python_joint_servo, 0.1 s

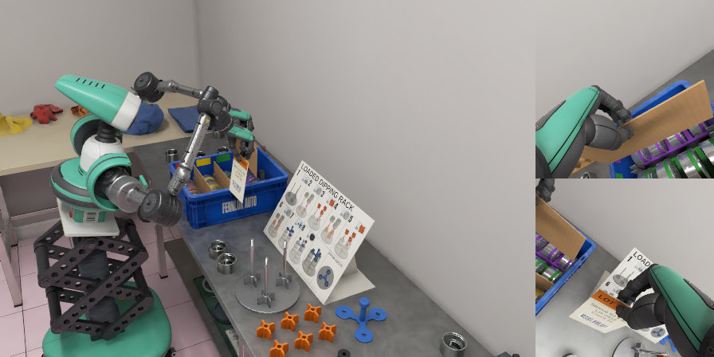R joints 131 77 -66 103 90 -103 24, 464 -379 324, 0 -2 -100, 100 1 0, 0, tips 15 40 124, 23 51 125, 7 52 125, -10 43 56, -22 42 51. L joints 144 -1 -102 71 88 -76 72, 589 -123 267, 15 0 -99, -99 2 -15, 0, tips 15 -40 124, 24 -52 125, 6 -54 124, -10 -42 56, -22 -41 51. Torso joints 143. Base. Camera -106 -1726 1059, 39 78 -49, 90 -44 1
right.servo_j([2.284, 1.348, -1.159, 1.793, 1.568, -1.796, 0.412])
right.gripper.move(0.000)
right.move_thumb(0.015, 0.040, 0.124)
right.move_index(0.023, 0.051, 0.125)
right.move_middle(0.007, 0.052, 0.125)
right.move_ring(-0.010, 0.043, 0.056)
right.move_little(-0.022, 0.042, 0.051)
left.servo_j([2.521, -0.009, -1.781, 1.237, 1.538, -1.324, 1.250])
left.gripper.move(0.000)
left.move_thumb(0.015, -0.040, 0.124)
left.move_index(0.024, -0.052, 0.125)
left.move_middle(0.006, -0.054, 0.124)
left.move_ring(-0.010, -0.042, 0.056)
left.move_little(-0.022, -0.041, 0.051)
torso.move(0.143)
base.move(0.000, 0.000, 0.000)

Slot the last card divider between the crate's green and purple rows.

right.move_thumb(0.018, 0.059, 0.116)
right.move_index(0.021, 0.040, 0.120)
right.move_middle(0.006, 0.044, 0.121)
right.move_little(-0.021, 0.041, 0.052)
left.servo_j([2.516, -0.008, -1.795, 1.265, 1.520, -1.326, 1.317])
left.move_thumb(0.017, -0.058, 0.116)
left.move_index(0.021, -0.043, 0.122)
left.move_middle(0.005, -0.047, 0.121)
left.move_ring(-0.011, -0.042, 0.056)
